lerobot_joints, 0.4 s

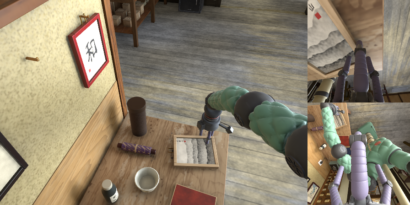R joints -42 28 -13 93 -15 86 45, 415 53 684, 0 0 -100, 0 -100 0, 102. L joints 9 86 13 37 -29 44 88, 656 176 22, 0 0 -100, 97 -25 -1, 47. Torso joints 452. Camera 63 535 909, 70 -12 -70, -19 -98 -2
{"right_j1.pos": -42.3, "right_j2.pos": 28.0, "right_j3.pos": -12.9, "right_j4.pos": 93.0, "right_j5.pos": -14.8, "right_j6.pos": 85.8, "right_j7.pos": 45.2, "right_grip.pos": 100, "left_j1.pos": 8.7, "left_j2.pos": 85.9, "left_j3.pos": 13.5, "left_j4.pos": 37.0, "left_j5.pos": -29.1, "left_j6.pos": 44.4, "left_j7.pos": 88.1, "left_grip.pos": 47, "t1.pos": 451.9}

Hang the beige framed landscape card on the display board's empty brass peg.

{"right_j1.pos": -42.2, "right_j2.pos": 28.1, "right_j3.pos": -12.9, "right_j4.pos": 92.9, "right_j5.pos": -14.8, "right_j6.pos": 85.8, "right_j7.pos": 45.1, "right_grip.pos": 100, "left_j1.pos": 9.3, "left_j2.pos": 85.8, "left_j3.pos": 12.9, "left_j4.pos": 36.8, "left_j5.pos": -28.8, "left_j6.pos": 44.8, "left_j7.pos": 87.0, "left_grip.pos": 46, "t1.pos": 451.7}
